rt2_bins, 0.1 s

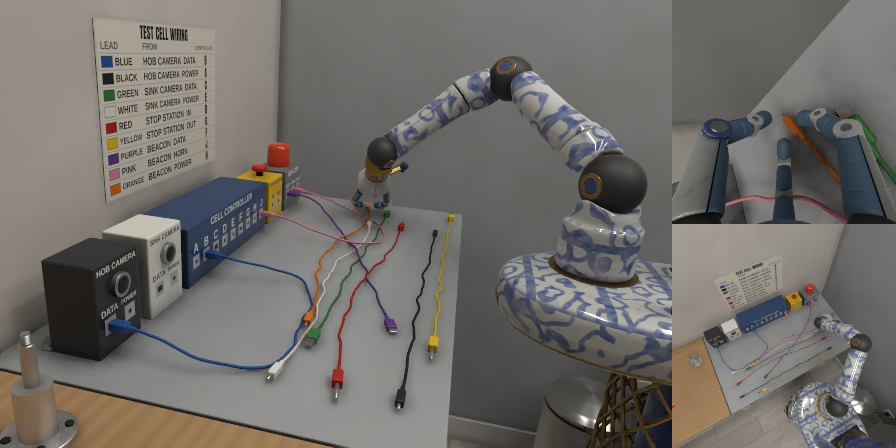R 577 -370 31, 22 -71 -67, -21 64 -74, 34, tips 0 -25 146, 22 12 147, -22 13 146. Base. Camera 313 1050 433, 23 -92 -32, -96 -26 7

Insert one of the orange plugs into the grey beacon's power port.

0 128 128 124 128 128 128 208 128 129 128 127 128 128 130 127 128 128 128 128
